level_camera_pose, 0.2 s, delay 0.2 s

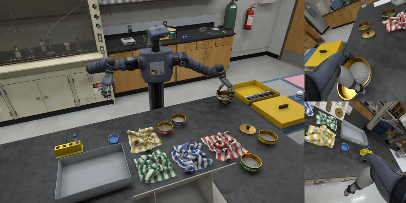R -331 676 1245, 0 100 0, -19 0 -98, 96, tips 15 -12 123, 21 106 124, 4 106 125, -13 107 122, -28 104 102. L 530 807 1358, -19 96 -19, -71 0 71, 96, tips 15 12 123, 21 -103 124, 4 -103 125, -13 -98 122, -28 -97 106. Base. Camera 899, -3 52 85, 100 5 0
R417669561500600500481500402096t500500500i500500500m500500500r500500500l500500500 L633702589481596481429500571096t500500500i500500500m500500500r500500500l500500500 B500500500

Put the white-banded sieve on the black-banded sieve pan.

L641703600483597480425500566085t500462504i499521503m500513500r501505501
